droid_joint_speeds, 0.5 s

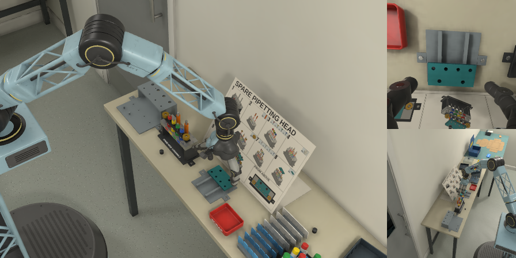R joints 44 49 10 88 -8 45 -122, 662 -450 82, 1 2 -100, -1 100 2, 115, tips 0 -71 176, 30 125 157, 0 68 178, -30 125 157. Torso joints 518. Base. Camera -86 -1351 1509, 39 57 -72, 82 -57 0

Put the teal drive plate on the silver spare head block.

[0.00, 0.07, -0.01, 0.00, -0.01, -0.06, 0.01, 0.24, 0.000, 0.000, 0.000, 0.000, 0.000, 0.000, 0.000, 0.000, 0.000, 0.000, 0.000, 0.000, 0.000, 0.000, 0.000, 0.000]
